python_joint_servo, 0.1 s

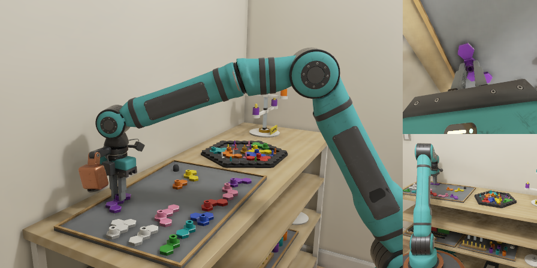R joints -4 24 86 0 70 -68, 876 53 33, 0 0 -100, -95 32 0, 18. Camera 433 1058 511, 18 -95 -26, -98 -19 0
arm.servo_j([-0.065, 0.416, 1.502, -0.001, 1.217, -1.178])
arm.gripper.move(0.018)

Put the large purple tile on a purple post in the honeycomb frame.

arm.servo_j([-0.064, 0.408, 1.483, -0.001, 1.244, -1.179])
arm.gripper.move(0.000)
